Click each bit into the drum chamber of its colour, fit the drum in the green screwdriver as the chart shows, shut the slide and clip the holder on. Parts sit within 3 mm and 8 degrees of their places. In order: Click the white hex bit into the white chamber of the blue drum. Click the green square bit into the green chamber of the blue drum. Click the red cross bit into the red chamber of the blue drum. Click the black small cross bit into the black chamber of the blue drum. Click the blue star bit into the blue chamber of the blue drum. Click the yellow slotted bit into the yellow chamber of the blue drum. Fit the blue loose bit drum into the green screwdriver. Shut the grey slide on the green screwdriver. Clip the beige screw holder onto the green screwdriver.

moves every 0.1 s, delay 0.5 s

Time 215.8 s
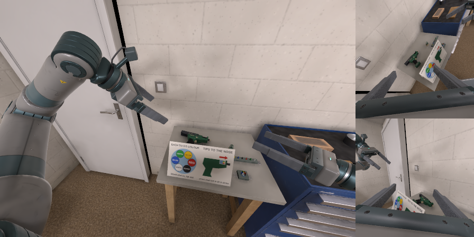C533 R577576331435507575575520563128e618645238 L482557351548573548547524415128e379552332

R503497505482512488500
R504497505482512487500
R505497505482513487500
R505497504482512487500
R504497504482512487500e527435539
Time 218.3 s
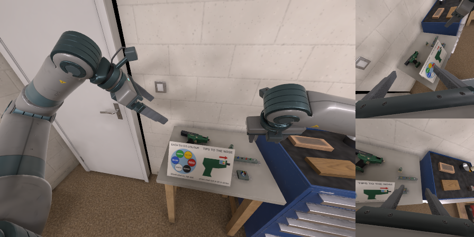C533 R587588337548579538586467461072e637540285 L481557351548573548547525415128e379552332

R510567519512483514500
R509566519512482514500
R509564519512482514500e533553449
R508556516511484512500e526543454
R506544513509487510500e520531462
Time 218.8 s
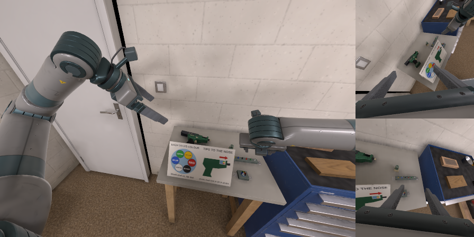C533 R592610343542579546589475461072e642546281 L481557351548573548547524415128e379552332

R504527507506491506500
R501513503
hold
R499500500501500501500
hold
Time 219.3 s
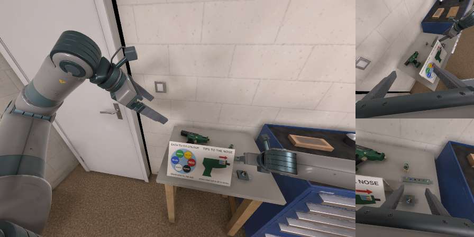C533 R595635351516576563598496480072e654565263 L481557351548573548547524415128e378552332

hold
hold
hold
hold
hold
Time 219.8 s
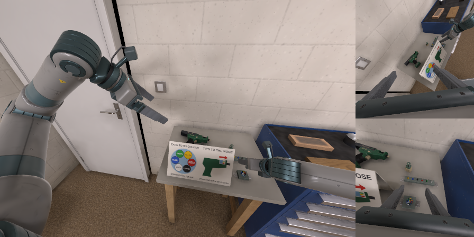C533 R595638352511574566599500483072e655567260 L481557351548573548547524415128e378552332

hold
R500498498
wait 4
R512502506500500500460
R526506515500500500460
R542510524500500500460
R550513529e505499489
R553514533e503497494
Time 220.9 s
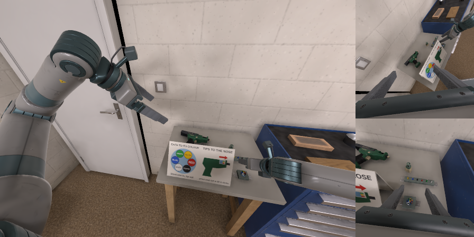C533 R595638351511574566599500483072e655567259 L481557351548573548547525415128e378552332

R550516534
R536519529
R520521520
R507517511
R502511504
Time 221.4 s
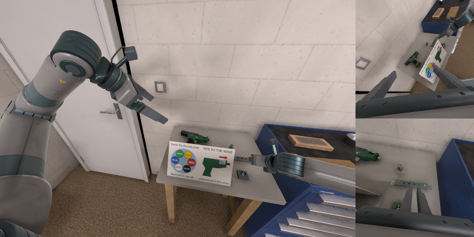C533 R610642361511575566599500483015e657567256 L481557351548573548547525415128e378552332

hold
hold
hold
hold
hold
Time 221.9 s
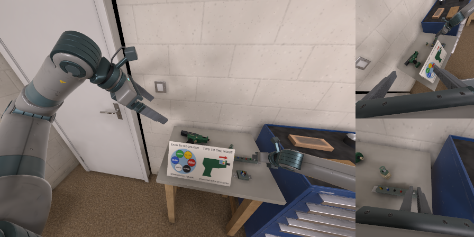C533 R619650369511575566599500484015e656570257 L481557351548573548547524415128e378552332

hold
hold
hold
R500499499500500500485
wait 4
R500497499
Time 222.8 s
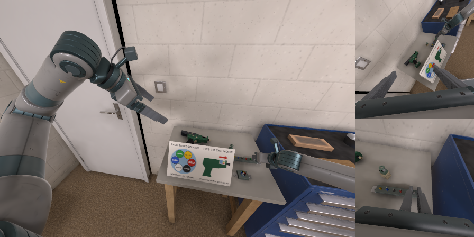C533 R620650369511574566599500483014e656570258 L481557351548573548547525415128e378552332

R500492499
R497478496
R493467490e504483495
R481469475e506484490
R470482459e507493486
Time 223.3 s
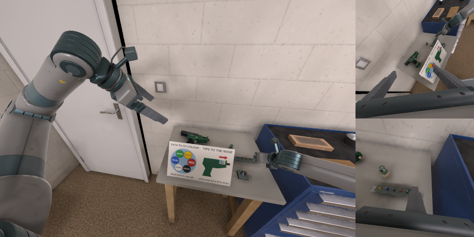C533 R620650369511574566599500483000e656570258 L481557351548573548547525415128e378552332

R462493448e506504485
R459499445e504509488
R464500451e503509491
R471500461e501506496
R482501476
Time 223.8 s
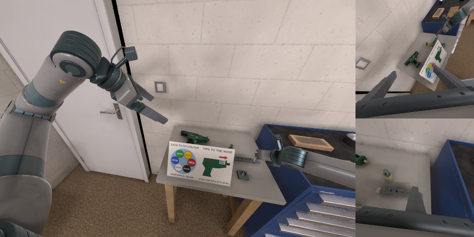C533 R616642365511574566599500483000e658566254 L481557351548573548547525415128e378552332

hold
R497500496
R499499498500499500500
hold
hold
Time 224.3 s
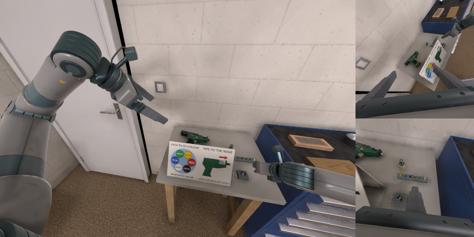C533 R602641346511574566599500483000e659569251 L481557351548573548547525415128e378552332

hold
R507501508497500501515
R515503519494500501500
R524504531491500501500
R529506538489500502500e491483524
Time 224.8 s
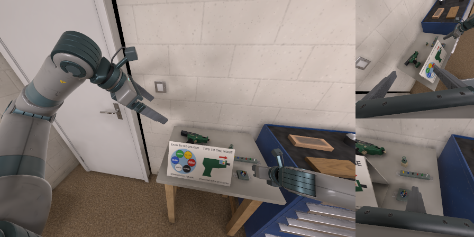C533 R601641344511574566599500484000e659569250 L481557351548573548547524415128e378552332

R533506542488500502500
R534507543487500502500
R530508543489500502500
R525512541491500502500
R516516529
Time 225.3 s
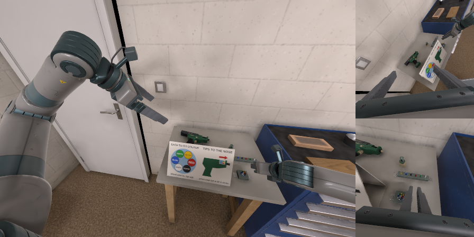C533 R607643352510580560599500484015e658566254 L481557351548573548547525415128e378552332

R508518516e489506519
R503515504e495506508
R501510499
R500504498
hold
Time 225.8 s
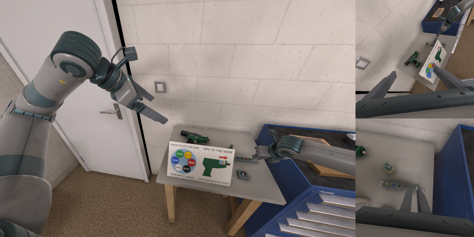C533 R618647368507588547599500484015e652562266 L481557351548573548547525415128e378552332

hold
hold
hold
R500499499500500500485
hold
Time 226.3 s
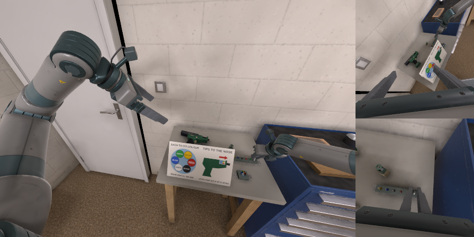C533 R620652371507588547599501484015e651564267 L481557351548573548547525415128e378552332

hold
hold
R500498499
R500496500
R500491500
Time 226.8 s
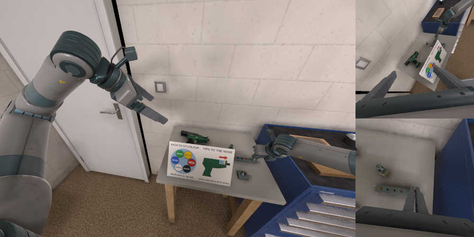C533 R619652371507588547599500484005e651564267 L481557351548573548547525415128e378552332

R499481501
R496471498501500499500
R488473486504500499500
R478481470507500499500
R471491457510500498500e514504473
R468495452511500498500
R468497451511500499500
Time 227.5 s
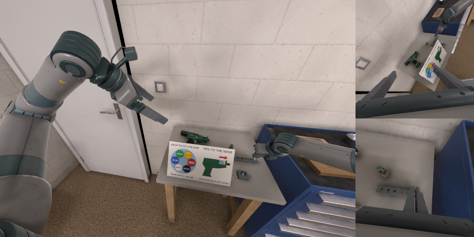C533 R619647371507588547599500484004e652562267 L481557351548573548547524415128e378552332

R469498453511500499500
R473499461509500499500
R479499469507500499500
R487499481e501508495
R493499490502500500500e500502499
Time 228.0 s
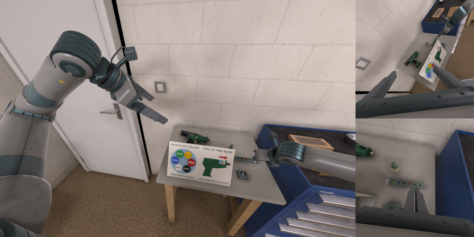C533 R609643356510581557599499484004e657563257 L481557351548573548547525415128e378552332

hold
R499499499
hold
hold
R491499499
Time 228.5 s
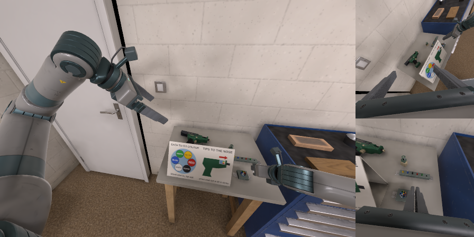C533 R601643345511576565599500484004e659568251 L481557351548573548547525415128e378552332

R482499499
R473499499
R471500499
R476503499e489505522
R483507499
R492509499
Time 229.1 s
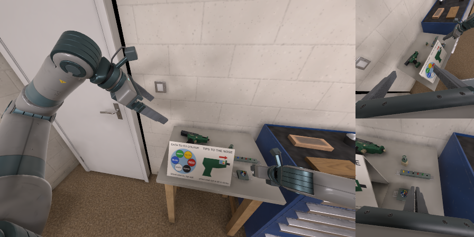C533 R598642345510576565599500484004e658569253 L481557351548573548547525415128e378552332

R496509499
R499508499
R500508499
hold
hold
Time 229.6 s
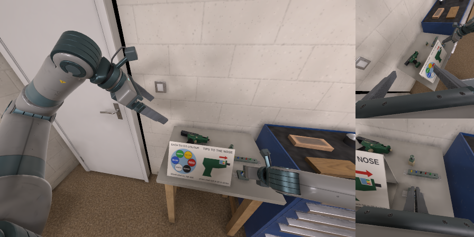C533 R590645345511576565599500484004e655571260 L481557351548573548547525415128e378552332

hold
hold
hold
hold
R500501499
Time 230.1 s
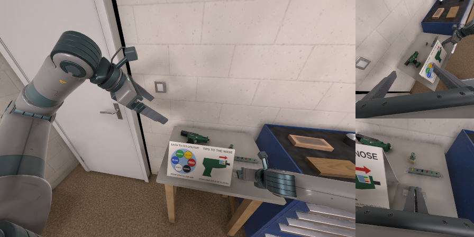C533 R590647345511576565599500484004e654573261 L481557351548573548547525415128e378552332

hold
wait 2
R500500498500500500511
hold
R500499499
hold
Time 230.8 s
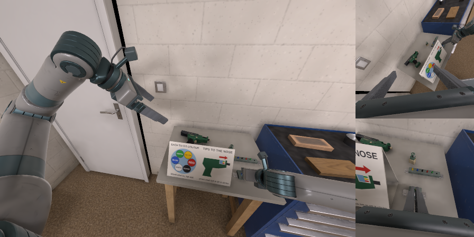C533 R590647345511575565599500484004e654573261 L481557351548573548547524415128e378552332

R500498499499500500500
R500497499495500501500
R500496498489500502500
R500495498483500503500
R500494498480500503500e493470519
R499493497478500503500
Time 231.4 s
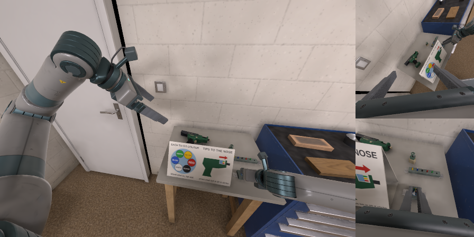C533 R590648344511576565599500484015e654573261 L481557351548573548547524415128e378552332

R499493497478500504500
R499494496477500504500
R499495496477500504485
R499497496477500504500
R499498496478500504500
